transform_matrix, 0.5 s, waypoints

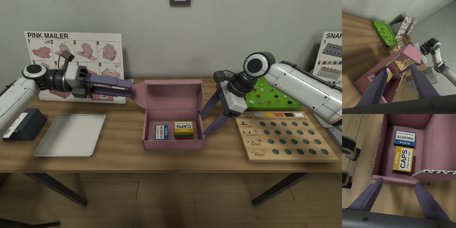R 517 -127 881, -1 39 -92, 100 2 0, 80. L 563 144 998, 7 -97 -23, -37 -24 90, 58. Base. Head 0 49. Camera 146 1 1349, 66 0 -75, 0 -100 0
right matrix: -0.018 1.000 -0.006 0.517 0.921 0.019 0.388 -0.127 0.388 0.001 -0.922 0.881; gripper: 0.080
left matrix: 0.926 -0.371 0.070 0.563 -0.024 -0.243 -0.970 0.144 0.377 0.896 -0.234 0.998; gripper: 0.058
base: 0.000 0.000 0.000
head: 0.001 0.851

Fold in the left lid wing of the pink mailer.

right matrix: -0.019 1.000 -0.007 0.516 0.928 0.020 0.371 -0.128 0.371 0.001 -0.929 0.868
left matrix: 0.592 -0.791 0.157 0.612 -0.273 -0.380 -0.884 0.196 0.759 0.480 -0.440 0.989; gripper: 0.013
